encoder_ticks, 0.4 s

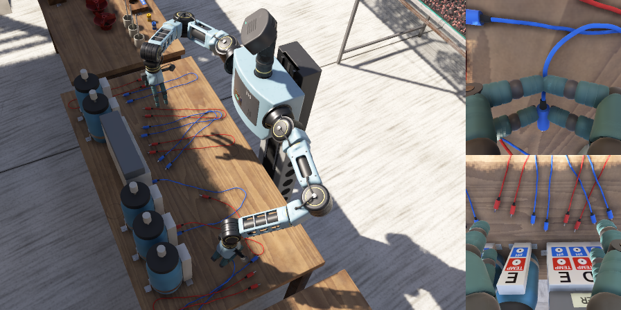R joints 65 74 -53 125 -88 105 139, 382 -289 243, 0 0 -100, 0 100 0, 112, tips 19 -66 131, 19 66 131, -19 66 131, -19 -66 131. L joints 43 85 -68 104 -100 66 40, 386 428 38, 1 -2 -100, 95 32 0, 0, tips 19 5 107, 19 -5 107, -19 -11 107, -19 11 107. Torso joints 725. Base. Camera 749 1036 1626, -30 -52 -80, -90 44 5
2787,2889,1447,3468,1047,3237,3628,112,19,-66,131,19,66,131,-19,66,131,-19,-66,131,2541,3011,1271,3237,913,2801,2501,0,19,5,107,19,-5,107,-19,-11,107,-19,11,107,725,0,0,2048

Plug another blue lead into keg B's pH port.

2788,2889,1448,3467,1048,3238,3628,112,19,-66,131,19,66,131,-19,66,131,-19,-66,131,2647,2940,1198,3198,888,2829,3137,0,19,-7,97,19,12,89,-19,7,91,-19,-7,91,723,0,0,2048
